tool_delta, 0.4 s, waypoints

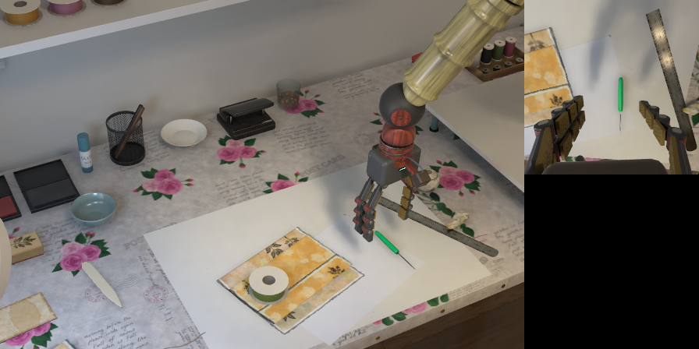R 251 1156 1297, -2 100 1, 84 1 55, 89. Camera 1983, 0 63 78, 100 -1 0

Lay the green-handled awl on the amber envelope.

R499513517499498504500
